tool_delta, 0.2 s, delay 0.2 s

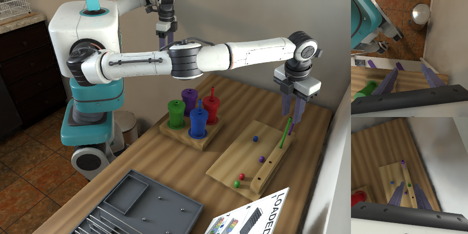R 382 529 682, 21 97 11, 47 0 -88, 36. L -36 535 1133, 0 100 0, 33 0 94, 82. Base. Camera 1578, 0 62 79, 100 -1 0

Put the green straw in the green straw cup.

R495500521500500500500 B500500500
